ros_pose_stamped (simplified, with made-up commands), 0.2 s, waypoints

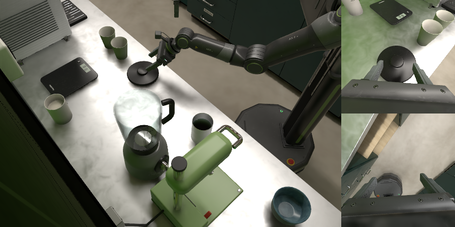R 641 -236 159, 0 0 -100, 0 -100 0, 110. L 743 68 95, 71 -3 -70, -4 -100 0, 74. Camera 593 963 1034, 4 -55 -83, -100 -6 -1
right_pose: {position: {x: 0.6406, y: -0.2361, z: 0.1590}, orientation: {x: 1.000, y: 0.000, z: -0.001, w: 0.000}}
right_gripper: {position: 0.1100}
left_pose: {position: {x: 0.7427, y: 0.0680, z: 0.0954}, orientation: {x: 0.923, y: -0.019, z: 0.385, w: 0.008}}
left_gripper: {position: 0.0745}

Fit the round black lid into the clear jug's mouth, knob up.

right_pose: {position: {x: 0.6407, y: -0.2360, z: 0.1585}, orientation: {x: 1.000, y: 0.000, z: 0.000, w: 0.001}}
left_pose: {position: {x: 0.7531, y: 0.0685, z: 0.0814}, orientation: {x: 0.923, y: -0.019, z: 0.384, w: 0.008}}
